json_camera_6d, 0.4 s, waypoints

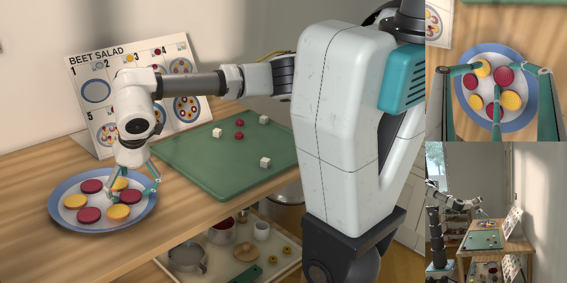R -207 114 1128, -18 59 79, 33 79 -52, 70, tips 0 -43 199, 34 22 199, -34 22 199. Base. Camera 686, 2 -87 -49
{"arm": {"position": [-0.207, 0.114, 1.128], "rotation": [0.925, -0.169, 0.341, 0.334, 0.789, -0.515], "gripper": 0.070, "thumb": [0.000, -0.043, 0.199], "index": [0.034, 0.022, 0.199], "middle": [-0.034, 0.022, 0.199]}, "base": [0.000, 0.000, 0.000]}

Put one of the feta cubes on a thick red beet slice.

{"arm": {"position": [-0.172, 0.067, 1.117], "rotation": [0.908, -0.187, 0.374, 0.368, 0.782, -0.503], "gripper": 0.046, "thumb": [0.000, -0.029, 0.200], "index": [0.024, 0.014, 0.200], "middle": [-0.024, 0.014, 0.200]}, "base": [0.000, 0.000, 0.000]}
